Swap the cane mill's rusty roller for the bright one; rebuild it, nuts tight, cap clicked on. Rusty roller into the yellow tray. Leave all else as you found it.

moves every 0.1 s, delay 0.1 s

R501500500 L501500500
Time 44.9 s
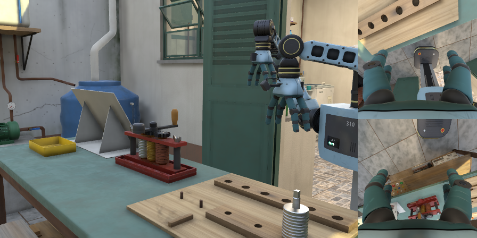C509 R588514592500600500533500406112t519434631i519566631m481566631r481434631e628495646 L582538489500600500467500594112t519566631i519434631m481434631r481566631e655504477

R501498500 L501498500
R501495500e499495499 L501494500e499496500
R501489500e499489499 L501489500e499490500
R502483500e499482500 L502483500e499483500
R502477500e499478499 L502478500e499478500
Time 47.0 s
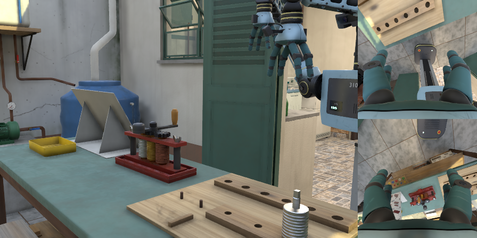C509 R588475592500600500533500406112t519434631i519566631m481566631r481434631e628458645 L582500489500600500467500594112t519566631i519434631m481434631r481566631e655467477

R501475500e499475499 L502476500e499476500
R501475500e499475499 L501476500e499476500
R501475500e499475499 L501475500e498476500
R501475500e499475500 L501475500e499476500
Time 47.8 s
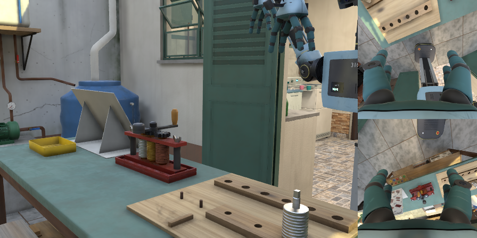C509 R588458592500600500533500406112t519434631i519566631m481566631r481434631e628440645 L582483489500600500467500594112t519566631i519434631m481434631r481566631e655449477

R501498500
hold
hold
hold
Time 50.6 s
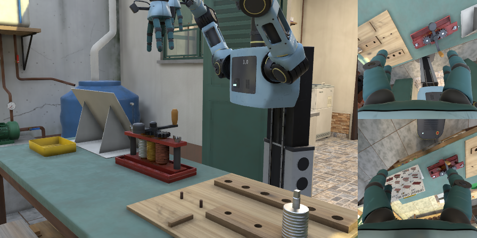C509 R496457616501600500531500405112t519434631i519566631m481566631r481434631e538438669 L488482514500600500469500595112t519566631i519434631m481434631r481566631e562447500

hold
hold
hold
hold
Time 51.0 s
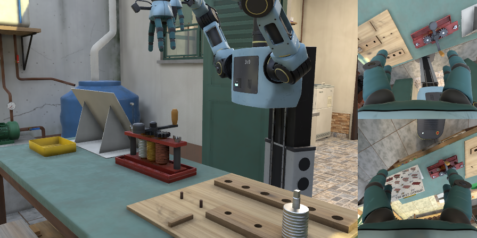C509 R496457616500600500532500405112t519434631i519566631m481566631r481434631e538438669 L489482513500600500469500595112t519566631i519434631m481434631r481566631e562447500

hold
hold
hold
hold
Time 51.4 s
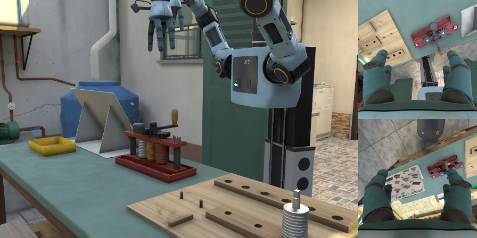C509 R496457616500600500531500405112t519434631i519566631m481566631r481434631e538438669 L489481514500600500469500595112t519566631i519434631m481434631r481566631e562447500

hold
L499510506500495500500t500493500i500507500m500507500r500493500
L498522512500489500500t500488500i500512500m500512500r500488500
L496537520500478500500t500489500i500512500m500512500r500488500
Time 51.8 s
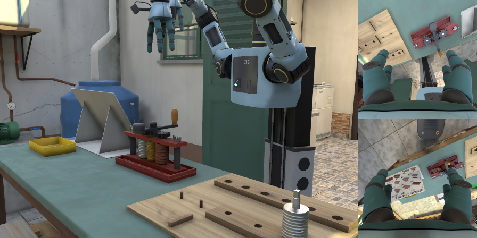C509 R496457616500600500531500405112t519434631i519566631m481566631r481434631e538438669 L488483515500600500466500594108t519562631i519438631m481438631r481562631e561447500

L493547525500469500500t500489500i500511500m500511500r500489500e491508499
L492553529500461500500t500489500i500511500m500511500r500489500e486513498
L491556530500455501500t500489500i500511500m500511500r500489500e483514500
L491557530500451501500t500489500i500511500m500511500r500489500e481516502
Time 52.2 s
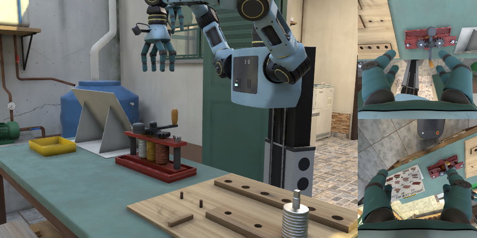C509 R496457616500600500531500405112t519434631i519566631m481566631r481434631e538438669 L485503525501600500427501569076t519545631i519454631m481454631r481547631e557450500

L491557530500449501500t500489500i500511500m500511500r500489500e480515507
L492556530500449501500t500489500i500511500m500511500r500489500e477518509
L492555530501452501500t500488500i500511500m500511500r500489500e477518512
L493552528501459501500t500495500i500511500m500511500r500489500e478517515
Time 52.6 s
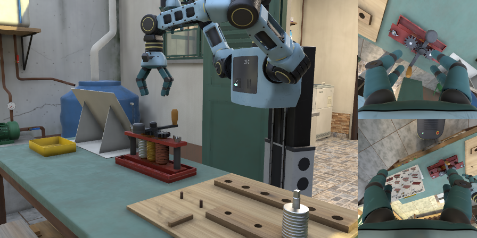C509 R496457616500600500531500405112t519434631i519566631m481566631r481434631e538438669 L482521534500600499402501521052t519533631i519465632m481465632r481535632e552454502

L493547525501466501500t500495500i500505500m500505500r500495500e479518514
L495537520500476500500t500498499i500502499m500502499r500498499e482519510
L496528515500484500500t500491498i500511497m500511497r500489497e486517507
L499516508500492501500t500499500i500502500m500502500r500498500
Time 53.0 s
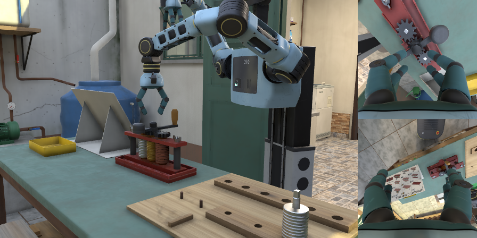C509 R496457616500600500531500405112t519434631i519566631m481566631r481434631e538438669 L479537543501600500402501482039t519526631i519472631m481472631r481528631e544461506

L500507504500496501500t500494499i500510498m500510498r500490498
Lt500503501i500497501m500497501r500503501
hold
hold
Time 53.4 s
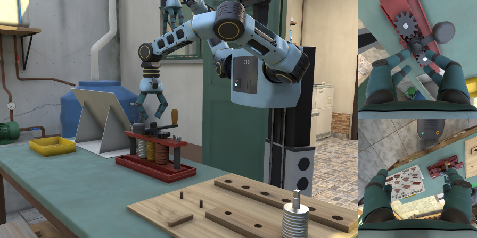C509 R496457616500600500531500405112t519434631i519566631m481566631r481434631e538438669 L479540544500600500403500477030t519523631i519477630m481477630r481523630e542463508

hold
Li500499500m500499500r500501500
L502499499
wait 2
L502499499
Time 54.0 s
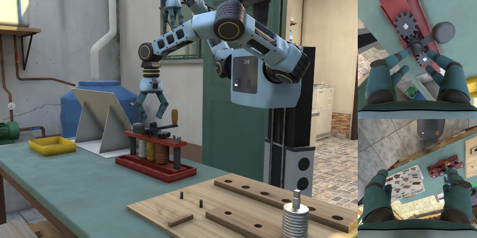C509 R496457616500600500531500405112t519434631i519566631m481566631r481434631e538438669 L479540544500600500403500477036t519526631i519474631m481474631r481526631e542463508

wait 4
L502501499
L502509499
L503517499
L503521499
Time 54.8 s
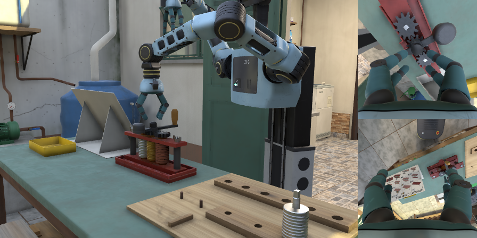C509 R496457616500600500531500405112t519434631i519566631m481566631r481434631e538438669 L479541544500600500403500477036t519526631i519474631m481474631r481526631e542463507

L502518499
L502511499
hold
L502501500
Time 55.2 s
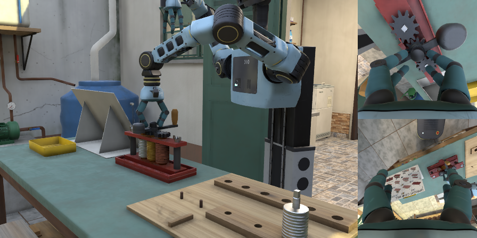C509 R496457616500600500531500405112t519434631i519566631m481566631r481434631e538438669 L479547544500600500403500477036t519526631i519474631m481474631r481526631e541466507

hold
hold
Lt500494500i500505500m500505500r500495500
L501500499
Lt500499500i500505500m500505500r500495500
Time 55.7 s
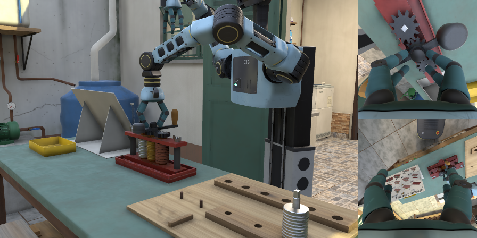C509 R496457616500600500531500405112t519434631i519566631m481566631r481434631e538438669 L479548544500600500403500477031t519523631i519476631m481476631r481524631e541466507

Li500505500m500505500r500495500
Li500505500m500505500r500495500
L501500500i500501500m500505500r500495500
Li500499500m500505500r500495500
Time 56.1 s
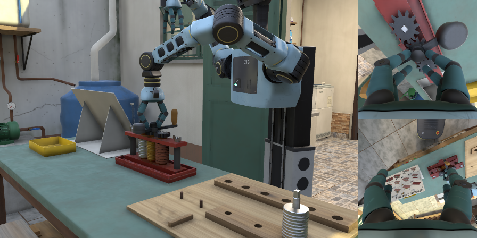C509 R496457616500600500531500405112t519434631i519566631m481566631r481434631e538438669 L479548544500600500403500477027t519524631i519480631m481482631r481518631e541466507

Lm500505500r500495500
Lm500505500r500495500
Lm500505500r500495500
Lm500505500r500495500
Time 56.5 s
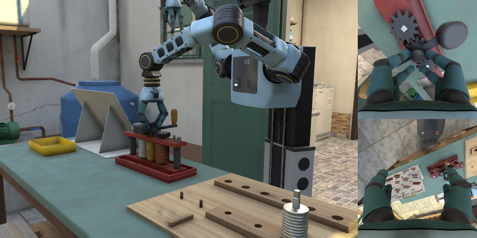C509 R496457616500600500531500405112t519434631i519566631m481566631r481434631e538438669 L479548544500600500403500477029t519524631i519479631m481488631r481512631e541466507

Lm500505500r500495500
Lm500505500r500495500
Lm500505500r500495500
Lt500493498i500510497m500507496r500493496
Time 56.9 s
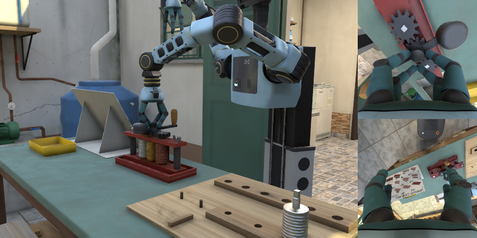C509 R496457616500600500531500405112t519434631i519566631m481566631r481434631e538438669 L479548544500600500403500477029t519524631i519479631m481493631r481507631e541466507

Lt500492498m500508496r500492496
L501497499i500510497
L501496499t500494498i500510497m500508496r500492496
L501494499t500494498i500512496m500510495r500490495
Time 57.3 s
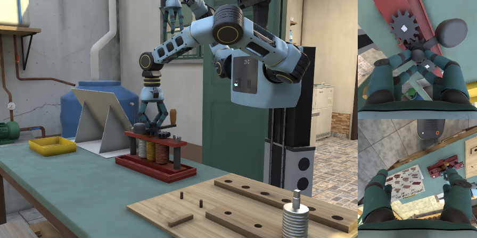C509 R496457616500600500531500405112t519434631i519566631m481566631r481434631e538438669 L479548544500600500403500477023t518520631i519481631m481494631r481506631e541466507

L502494500t500493498i500513496m500511495r500489495
L502493500t500492498i500514495m500512494r500488494
L502493500i500515494m500513493r500487493
L501493500t500490497i500516494m500515493r500485493
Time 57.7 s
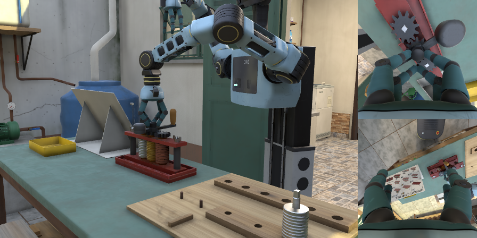C509 R496457616500600500531500405112t519434631i519566631m481566631r481434631e538438669 L479546544500600500403500477021t518519631i519482631m481494630r481506630e541465507

L501493500t500489496i500518493m500516492r500484492
L501492500t500489496i500519492m500517491r500483491
L502492500t500488496i500521491m500519490r500481490
L502490500t500487495i500522490m500520489r500480489
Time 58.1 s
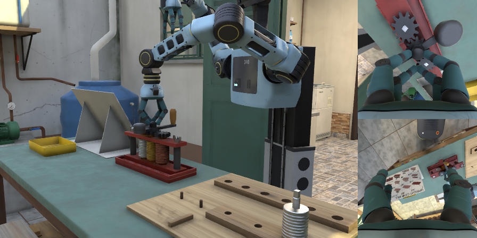C509 R496457616500600500531500405112t519434631i519566631m481566631r481434631e538438669 L479545544500600500403500477020t518518630i519482631m481495630r481505630e542465507

L502491500500500500500t500491497i500518492m500518490r500482490
L501490500t500499500i500505499m500514493r500486493
L500488499t500499501m500516493r500484493
L501490500t500503504i500494506m500501501r500499501
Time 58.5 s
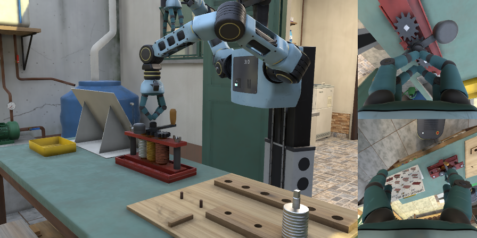C509 R496457616500600500531500405112t519434631i519566631m481566631r481434631e538438669 L479541544500600500403500477000t518510628i519496626m481495630r481505630e543464506

Lt500501503i500495505
Lt500499502i500498504
Lt500496500i500502501
Lt500495500i500504500
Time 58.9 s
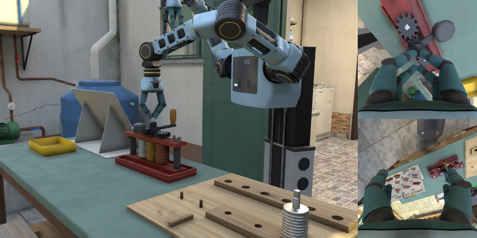C509 R496457616500600500531500405112t519434631i519566631m481566631r481434631e538438669 L479539544500600500403500477002t518510631i519492631m481493632r481507632e543463506

Lt500501500i500496500m500496499r500504499
Lt500515500i500484500m500484499r500516499
L502498500t500518500i500481500m500481499r500519499
hold
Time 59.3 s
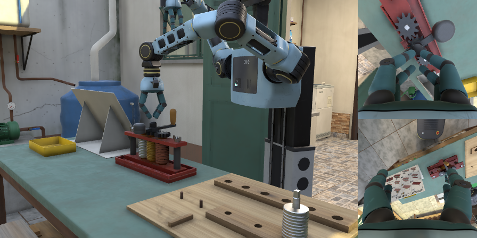C509 R496457616500600500531500405112t519434631i519566631m481566631r481434631e538438669 L479539544500600500403500477016t518517631i519485632m481485632r481515632e543463507

hold
L501500499m500497500r500503500
L500501499
hold
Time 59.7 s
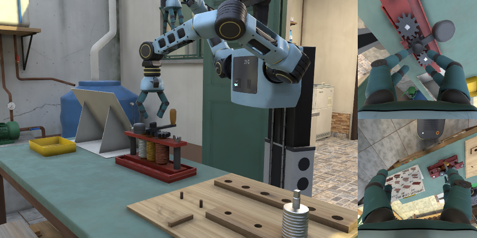C509 R496457616500600500531500405112t519434631i519566631m481566631r481434631e538438669 L479539544500600500403500477036t518526631i519474631m481474631r481526631e543463507

hold
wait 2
L502501499
L502509499
L502519499
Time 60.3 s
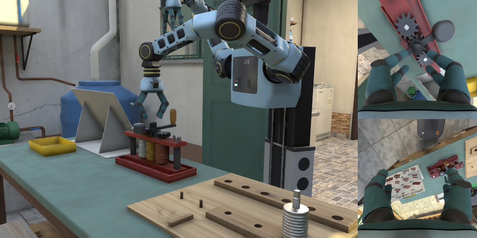C509 R496457616500600500531500405112t519434631i519566631m481566631r481434631e538438669 L479540544500600500403500477036t518526631i519474631m481474631r481526631e543463507

L502522500
L501519500
L501511499
hold
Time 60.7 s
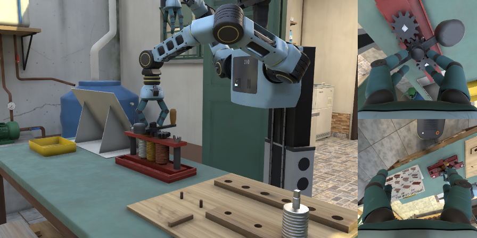C509 R496457616500600500531500405112t519434631i519566631m481566631r481434631e538438669 L479547544500600500403500477036t518526631i519474631m481474631r481526631e541466506

hold
hold
L502500500t500494500i500506500m500505500r500495500
L501501500
Lt500494500i500506500m500505500r500495500
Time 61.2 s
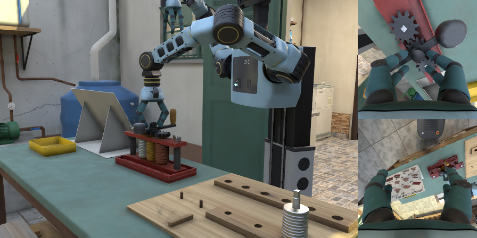C509 R496457616500600500531500405112t519434631i519566631m481566631r481434631e538438669 L479547544500600500403500477034t518525631i519475631m481475631r481525631e541466506

Lt500494500i500506500m500505500r500495500
Lt500500499i500501500m500505500r500495500
Lt500501499i500501499m500505500r500495500
Lm500505500r500495500
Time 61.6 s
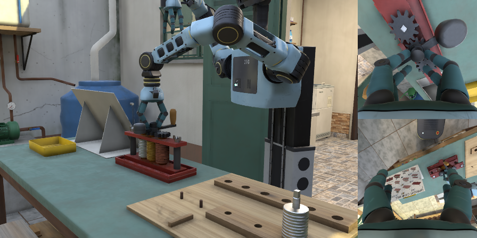C509 R496457616500600500531500405112t519434631i519566631m481566631r481434631e538438669 L479548544500600500403500477025t518520632i519479632m481481631r481519631e541466506

Lm500505500r500495500
Lm500505500r500495500
Lm500505500r500495500
Lm500505500r500495500
